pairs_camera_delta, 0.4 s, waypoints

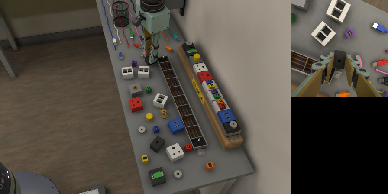R 23 -181 1131, -1 62 78, -50 -68 53, 29. Base. Camera 817, 1 -62 -78

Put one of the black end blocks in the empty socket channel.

position x=+25 y=-28 z=-36 rotation rx=+0.0 ry=+4.7 rz=+5.9 grip=-9 | base forward=+0 left=+0 turn_left=+0.0
